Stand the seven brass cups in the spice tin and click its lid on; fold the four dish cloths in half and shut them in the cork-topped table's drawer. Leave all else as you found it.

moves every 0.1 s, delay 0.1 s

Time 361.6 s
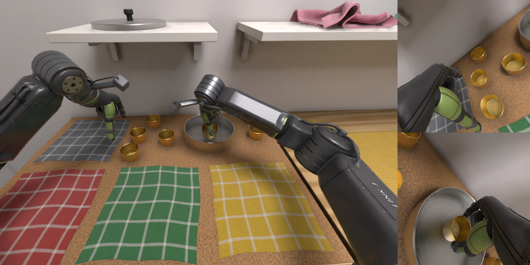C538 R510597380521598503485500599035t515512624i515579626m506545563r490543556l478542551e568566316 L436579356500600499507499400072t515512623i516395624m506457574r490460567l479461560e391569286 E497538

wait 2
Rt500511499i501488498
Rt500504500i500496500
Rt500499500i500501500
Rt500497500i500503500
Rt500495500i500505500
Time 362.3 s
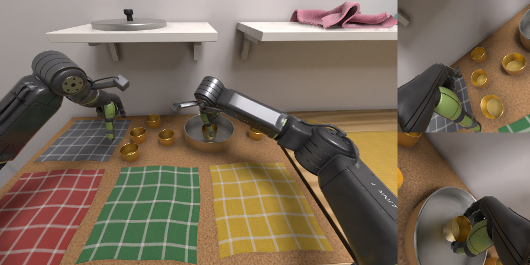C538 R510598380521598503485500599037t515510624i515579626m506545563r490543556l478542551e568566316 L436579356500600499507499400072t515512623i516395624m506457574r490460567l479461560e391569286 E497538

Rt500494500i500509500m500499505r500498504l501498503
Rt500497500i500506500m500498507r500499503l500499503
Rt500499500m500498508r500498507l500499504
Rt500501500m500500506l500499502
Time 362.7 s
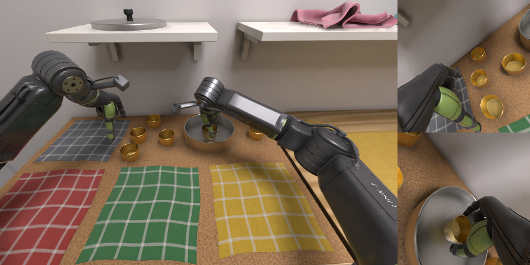C538 R510598380521598503485500599046t515505624i515588626m506544567r490541559l478541553e568566316 L436579356500600499507499400072t515512623i516395624m506457574r490460567l479461560e391569286 E497538

Rm500501504r500500504l501498504
Rt500501500r500500502
Rr500500502l500499504
Rm500500501l500500502
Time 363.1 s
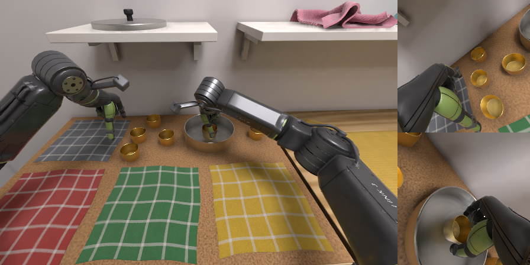C538 R510598380521598503485500599045t515506624i515588626m506544573r490541565l479539558e568566316 L436579356500600499507499400072t515512623i516395624m506457574r490460567l479461560e391569286 E497538

R501498499t500496500i500504500r500500502
R501494499
R501489499t500497500i500503500
R501483499e497494501
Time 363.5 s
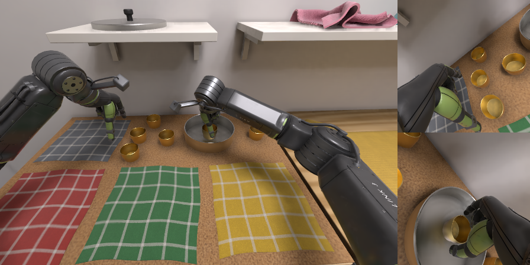C538 R510596379521598503485500599050t515503624i515591626m506544574r490541566l479539559e568565316 L436579356500600499507499400072t515512623i516395624m506457574r490459567l479461560e391569286 E497538

R501480499500499500500e497493501
R504481499e501493500
R509484499500499500500
R517489499500498500500
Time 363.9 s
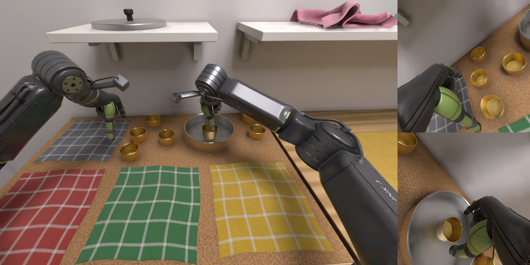C538 R511588379521598503484500599050t515503624i515591626m506544574r490541566l479539559e569562316 L436579356500600499507499400072t515512623i516395624m506457574r490459567l479461560e391569286 E497538

R525493499500496500500
R534498499500495500500
R540499498500495501500
R543499498500494501500
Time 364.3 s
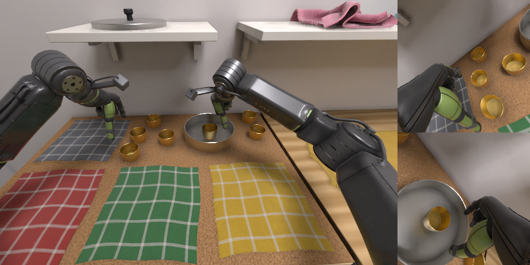C538 R524587379520598505477500597050t515503624i515591626m506544574r490541566l479539559e581562313 L436579356500600499507499400072t515512623i516395624m506457574r490460567l479461560e391569286 E497538

R543499498500494500500
R540500499499495500500e530506485
R538501499499496500500e525508486
R534502499500497500500e523505486
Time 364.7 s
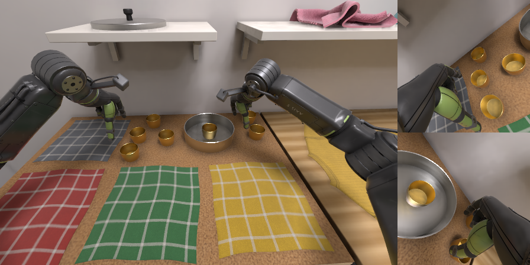C538 R541587380520598506470500595050t515503624i515591626m506544574r490541566l479539559e594565307 L436579356500600499507499400072t515512623i516395624m506457574r490460567l479461560e391569286 E497538

R532504499500498500500e521505486
R528505498500499500500e517505488
R522505498e514502490
R516504499e509503493
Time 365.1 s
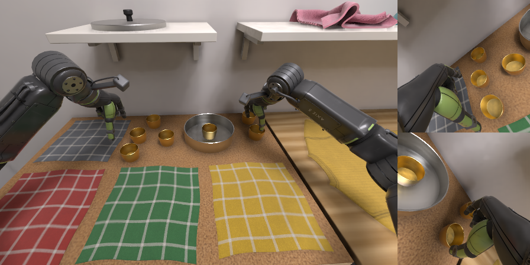C538 R552590379519598507468500595050t515503624i515591626m506544574r490541566l479539559e601566303 L436579356500600499507499400072t515512623i516395624m506457574r490459567l479461560e391570286 E497538

R511502500e505502496
R506500499
R502499499
hold
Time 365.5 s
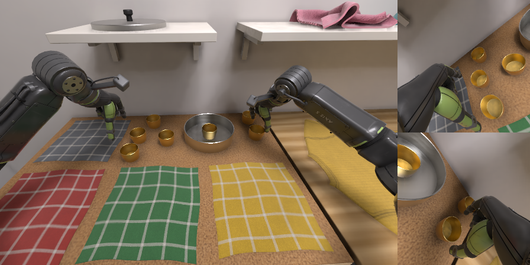C538 R556591380519598506468500595050t515503624i515591626m506544574r490541566l479539559e604567301 L436579356500600499507499400072t515512623i516395624m506457574r490460567l479461560e391570286 E497538

hold
hold
hold
R499499499
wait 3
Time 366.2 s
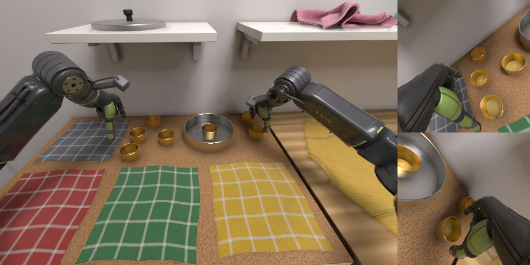C538 R556591380520598506468500595050t515503624i515591626m506544574r490541566l479539559e604567301 L436579356500600499507499400072t515512623i516395624m506457574r490459567l479461560e391570286 E497538

R499503499
R499508498
R499513498
R499514498
R498511498
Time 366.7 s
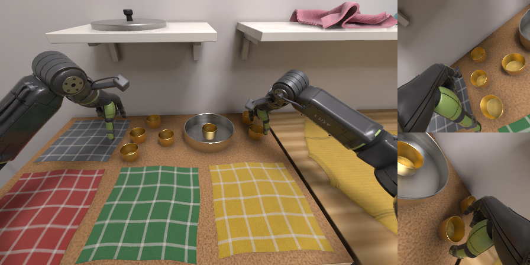C538 R556595379520598506468500595050t515503624i515591626m506544574r490541566l479539559e604569300 L436579356500600499507499400072t515512623i516395624m506457574r490459567l479461560e391570286 E497538

R499508498
R499505499
hold
hold
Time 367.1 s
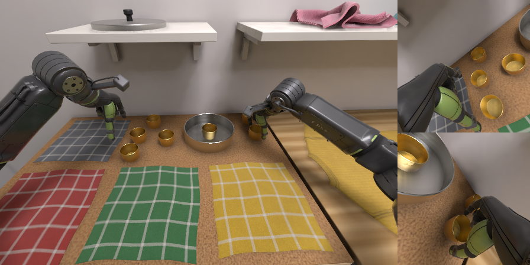C538 R555599379520598506468500595050t515503624i515591626m506544574r490541566l479539559e604570300 L436579356500600499507499400072t515512623i516395624m506457574r490459567l479461560e391570286 E497538

R500498499
Rt500505500i500496500
hold
Rt500505500i500496500
Rt500505500i500496500
Rt500504500i500496500
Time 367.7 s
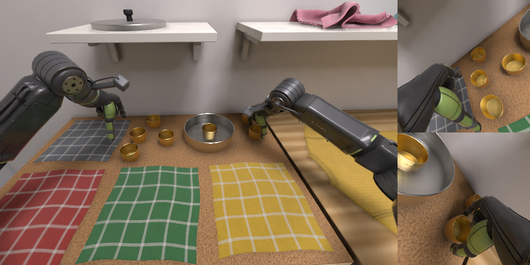C538 R555599379519598506468500595043t515507624i515587626m506544574r490541566l479539559e604570300 L436579356500600499507499400072t515512623i516395624m506457574r490460567l479461560e391570286 E497538

Rt500504500i500496500
Rt500504500i500496500
Rt500504500i500496500
Ri500495500
Ri500497500r500500499
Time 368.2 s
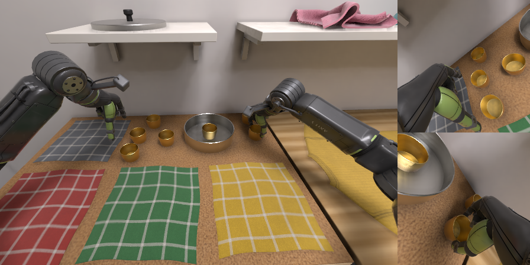C538 R555599379520598506468500595036t515512624i515582626m506544574r490541566l479539559e604570300 L436579356500600499507499400072t515512623i516395624m506457574r490460567l479461560e391570286 E497538

Rt501508499i501492499m500500498r500500497l500501498
Rt501514498i501487498m500500497l501500497
Ri501486498m500500497r500500497l501501497
Rt500516498i501485498m500500497r500500497l501501498
Rm500500497l500500498
